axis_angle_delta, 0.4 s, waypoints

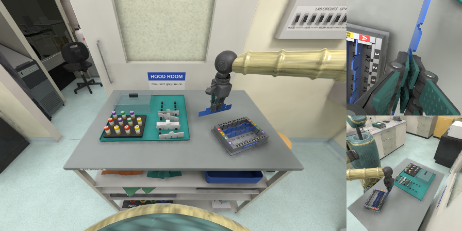R 701 -102 133, 4 -4 -100, 89 45 1, 2. Head 11 42. Camera 133 15 553, 73 14 -66, 19 -98 0

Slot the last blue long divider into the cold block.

position: -7.7 -13.7 -0.4; rotation: -0.40 -0.04 0.91 3.9; gripper: 0.0
head: 0.1 0.0
